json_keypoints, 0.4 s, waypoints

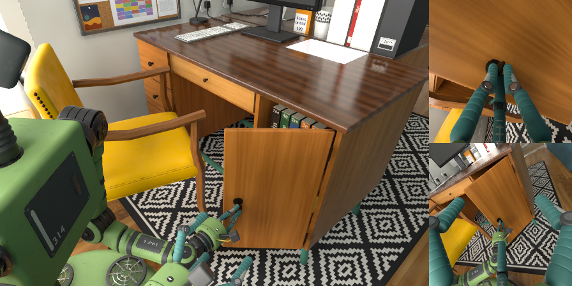R 430 -47 751, 49 87 -7, 87 -49 7, 102. L 455 286 457, 58 82 0, 70 -50 -51, 11. Camera 453 -347 1175, -8 81 -58, 100 10 -1
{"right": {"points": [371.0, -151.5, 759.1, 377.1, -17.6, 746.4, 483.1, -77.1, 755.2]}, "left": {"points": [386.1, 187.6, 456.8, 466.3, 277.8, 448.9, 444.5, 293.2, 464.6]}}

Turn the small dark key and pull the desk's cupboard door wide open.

{"right": {"points": [371.5, -151.3, 758.6, 377.6, -17.4, 745.9, 483.7, -77.0, 754.6]}, "left": {"points": [394.0, 157.2, 455.6, 473.2, 247.9, 450.3, 458.8, 258.6, 461.2]}}
